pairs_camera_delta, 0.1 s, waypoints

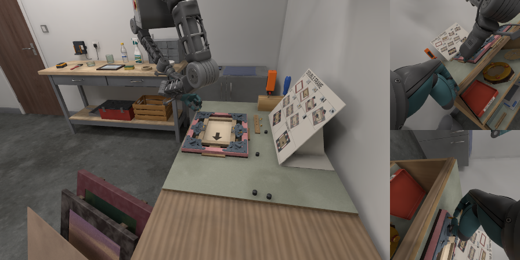R 31 -116 1153, 70 71 -6, 52 -45 72, 0, tips 18 34 107, 19 52 108, 6 44 68, -10 42 60. L -75 -241 1304, 31 89 33, -77 3 64, 0, tips 21 -44 80, 17 -48 125, 6 -44 75, -10 -40 66. Base. Camera 1392, -5 -85 -52

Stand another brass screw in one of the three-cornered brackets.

R: position x=+2 y=+1 z=+2 rotation rx=+0.2 ry=-0.4 rz=+0.6 thumb thumb_x=+0 thumb_y=+2 thumb_z=-1 index index_x=+0 index_y=-3 index_z=-2 middle middle_x=+0 middle_y=+0 middle_z=+0 ring ring_x=+0 ring_y=+0 ring_z=+0 | L: position x=+0 y=+0 z=+0 thumb thumb_x=+0 thumb_y=-1 thumb_z=+0 index index_x=+0 index_y=+1 index_z=+0 middle middle_x=+0 middle_y=+0 middle_z=+1 ring ring_x=+1 ring_y=+0 ring_z=+1 | base forward=+0 left=+0 turn_left=+0.0
